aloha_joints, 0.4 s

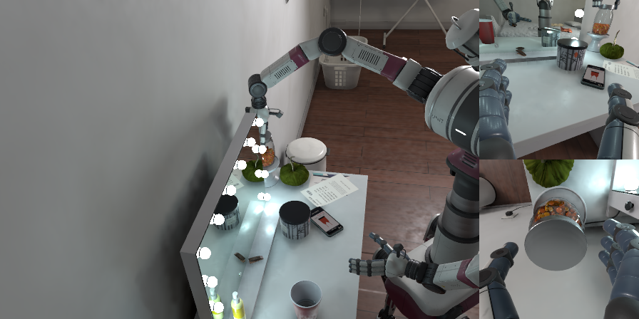R joints 134 53 -6 65 -34 -57 -71, 470 -660 239, 1 0 -100, 72 70 0, 110, tips 0 -65 145, 23 63 147, 0 63 147, -23 63 147. L joints 78 19 34 95 -80 57 68, 461 -48 112, 40 -91 -8, -92 -40 0, 126, tips 0 76 145, 23 -73 147, 0 -74 147, -23 -74 147. Torso joints 277. Camera 1180 654 1309, -32 -71 -62, -87 49 -11
[1.357, 0.325, 0.598, 1.662, -1.394, 0.999, 1.191, 1.00, 0.000, 0.076, 0.145, 0.023, -0.073, 0.147, 0.000, -0.074, 0.147, -0.023, -0.074, 0.147, 2.339, 0.916, -0.099, 1.136, -0.586, -1.002, -1.248, 0.87, 0.000, -0.065, 0.145, 0.023, 0.063, 0.147, 0.000, 0.063, 0.147, -0.023, 0.063, 0.147, 0.277]

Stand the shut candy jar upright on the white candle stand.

[1.357, 0.325, 0.598, 1.663, -1.395, 0.999, 1.190, 1.00, 0.000, 0.076, 0.145, 0.023, -0.074, 0.147, 0.000, -0.073, 0.147, -0.023, -0.074, 0.147, 2.628, 0.841, -0.326, 1.454, -0.704, -0.747, -1.090, 0.87, 0.000, -0.065, 0.145, 0.023, 0.063, 0.146, 0.000, 0.063, 0.146, -0.023, 0.063, 0.146, 0.277]
